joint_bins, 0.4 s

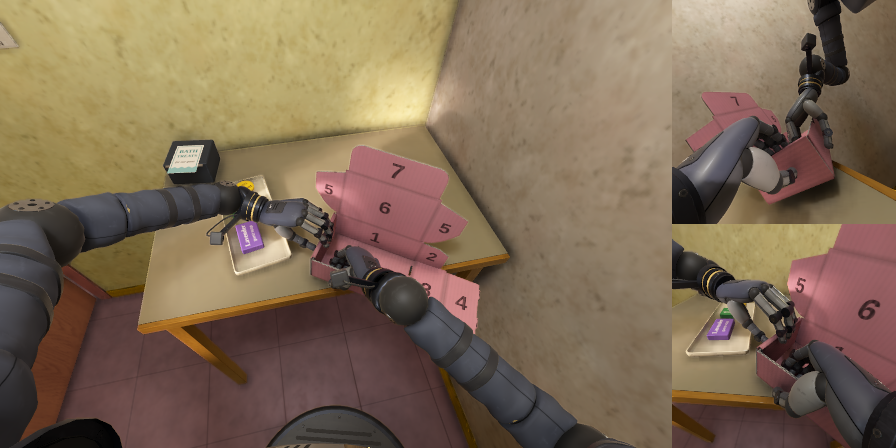R joints 10 20 -47 116 4 -59 65, 437 29 850, 6 52 -85, 100 1 7, 18, tips 16 33 122, 21 65 124, 4 68 125, -13 69 122, -28 71 109. L joints 67 35 -103 65 -4 65 63, 496 68 884, -16 -66 -74, 10 73 -67, 28, tips 15 -27 125, 21 -70 125, 4 -70 126, -12 -74 122, -27 -62 109. Torso joints 738. Base. Head 3 52. Camera 125 5 1442, 61 4 -79, 6 -100 0

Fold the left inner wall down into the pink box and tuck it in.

129 127 129 129 131 123 128 79 129 129 128 128 128 128 128 128 128 128 128 128 128 128 128 130 129 127 130 127 126 130 25 129 118 124 128 134 127 128 131 128 128 128 128 128 127 128 128 128 128 128 128 128
